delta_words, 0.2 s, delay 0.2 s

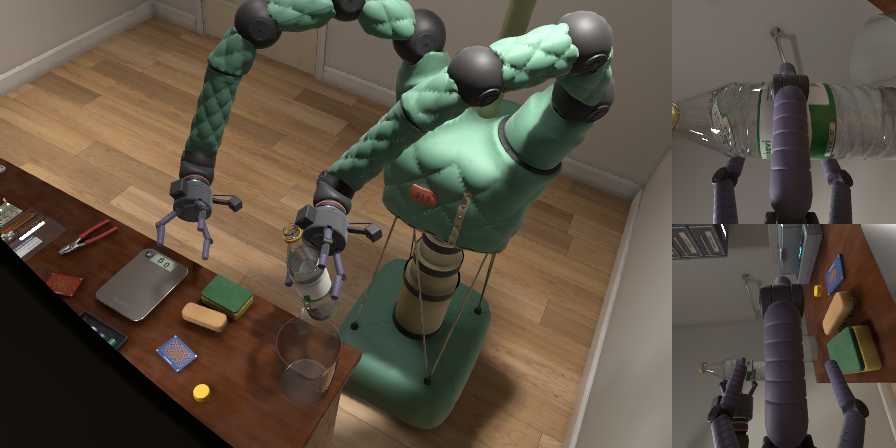R -231 905 782, 8 9 -99, -51 86 4, 102. L 29 778 606, -14 1 -99, -18 98 3, 83. Camera 1034, 6 72 69, 100 -8 0

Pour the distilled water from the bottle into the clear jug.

R right 0 tipaway 0 open 1 L right 97 down 38 near 38 tipnear 1 ccw 8 tipright 14 close 10
